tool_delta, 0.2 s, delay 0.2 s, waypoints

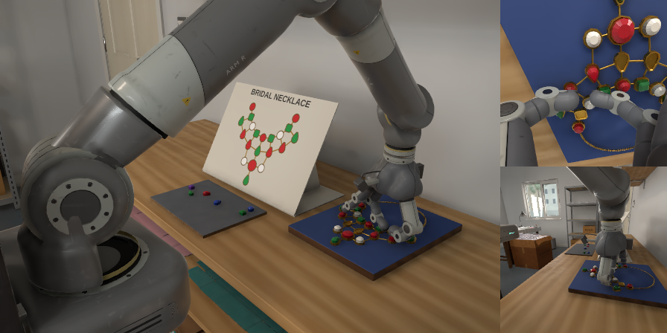R 286 493 857, -2 100 6, -38 -6 92, 12, tips 0 -18 154, 30 118 162, 0 18 160, -30 124 157. Camera 1324, -1 36 93, 100 3 0

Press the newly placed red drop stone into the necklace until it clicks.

R500503503499501500505t500495509i500503497m500500500r500501500
